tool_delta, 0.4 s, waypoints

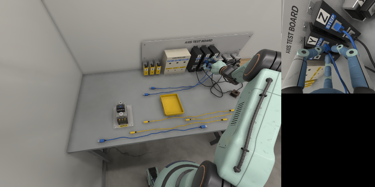R 498 571 694, -15 38 91, 5 93 -38, 22, tips 0 -18 146, 17 9 146, -16 9 146. Base. Head -8 54. Camera 1542, 0 81 59, 100 0 0

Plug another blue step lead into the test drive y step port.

R500506496513502501501t500499500i500500500m500500500 B500500500
